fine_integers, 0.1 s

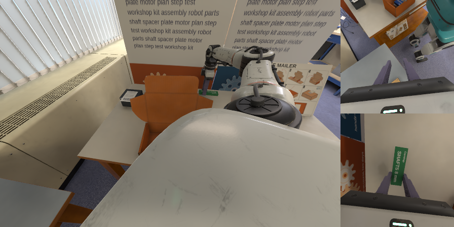R 247 -782 867, 0 0 -100, -36 93 0, 39. L 418 256 1035, -6 -50 -87, -99 13 0, 44. Base. Head -60 44. Camera 111 -71 1312, 36 -62 -69, -87 -50 0
24676,-78201,86671,-5678,30893,25,3927,41827,25582,103508,17874,-20329,4803,4443,0,0,0,-10468,7681

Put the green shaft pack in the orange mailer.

24635,-78226,87472,-5675,30901,40,2943,41829,25598,103500,17874,-20326,4808,4443,6,4,3,-10444,7676
